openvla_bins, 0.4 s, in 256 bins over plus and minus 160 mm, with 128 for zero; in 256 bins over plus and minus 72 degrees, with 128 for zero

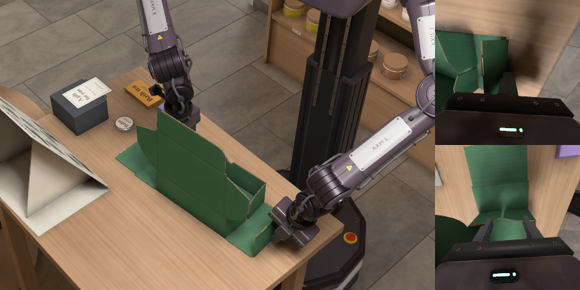R -98 9 1797, -2 69 72, 65 -54 53, 66. L 146 221 1689, -31 46 83, 70 70 -13, 0. Base. Camera 1385, 3 -70 -72

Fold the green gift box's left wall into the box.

128 128 128 128 128 128 154 122 110 117 123 132 124 3 128 128 128
